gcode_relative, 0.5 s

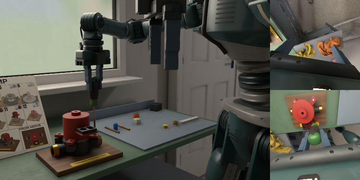R 475 -156 252, 0 0 -100, -77 -64 0, 31. L 345 282 365, 0 0 -100, 0 100 0, 110. Base. Camera 451 739 393, -12 -98 -17, -99 13 0

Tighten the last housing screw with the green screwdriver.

T1 G91 G1 X2.6 Y-0.1 Z-0.1 A0.1 B-0.1 C-26.5 S21.9
